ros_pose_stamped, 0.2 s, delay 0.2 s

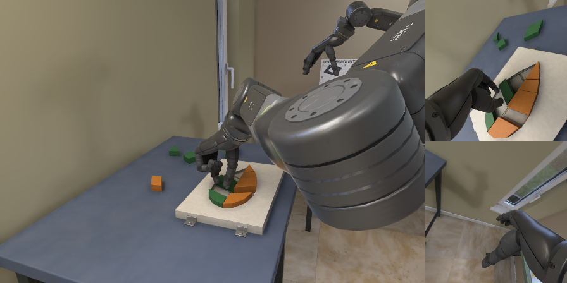R 313 -429 1069, 0 0 -100, 98 -17 0, 96, tips 15 -12 123, 21 106 124, 4 106 125, -13 107 122, -28 104 102. L 381 224 898, 1 0 -100, -97 25 -1, 5, tips 15 -32 125, 16 -61 126, 6 -43 75, -10 -40 66, -21 -39 60. Camera 84 748 1201, 49 -81 -33, -86 -51 -3
right_pose: {position: {x: 0.3128, y: -0.4293, z: 1.0687}, orientation: {x: 0.766, y: 0.643, z: 0.001, w: 0.001}}
right_gripper: {position: 0.0960}
right_thumb: {thumb_x: 0.0149, thumb_y: -0.0120, thumb_z: 0.1231}
right_index: {index_x: 0.0211, index_y: 0.1056, index_z: 0.1242}
right_middle: {middle_x: 0.0039, middle_y: 0.1063, middle_z: 0.1253}
right_ring: {ring_x: -0.0125, ring_y: 0.1067, ring_z: 0.1216}
right_little: {little_x: -0.0281, little_y: 0.1044, little_z: 0.1022}
left_pose: {position: {x: 0.3814, y: 0.2237, z: 0.8975}, orientation: {x: -0.610, y: 0.792, z: -0.003, w: 0.002}}
left_gripper: {position: 0.0049}
left_thumb: {thumb_x: 0.0153, thumb_y: -0.0322, thumb_z: 0.1248}
left_index: {index_x: 0.0158, index_y: -0.0611, index_z: 0.1259}
left_middle: {middle_x: 0.0062, middle_y: -0.0432, middle_z: 0.0746}
left_ring: {ring_x: -0.0099, ring_y: -0.0401, ring_z: 0.0663}
left_little: {little_x: -0.0215, little_y: -0.0389, little_z: 0.0600}

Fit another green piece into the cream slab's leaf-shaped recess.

right_pose: {position: {x: 0.3127, y: -0.4292, z: 1.0688}, orientation: {x: 0.766, y: 0.643, z: 0.001, w: 0.001}}
left_pose: {position: {x: 0.3812, y: 0.2258, z: 0.9129}, orientation: {x: -0.610, y: 0.792, z: -0.003, w: 0.002}}
left_thumb: {thumb_x: 0.0153, thumb_y: -0.0321, thumb_z: 0.1248}
left_middle: {middle_x: 0.0062, middle_y: -0.0431, middle_z: 0.0746}
left_ring: {ring_x: -0.0100, ring_y: -0.0402, ring_z: 0.0664}
left_little: {little_x: -0.0212, little_y: -0.0389, little_z: 0.0600}
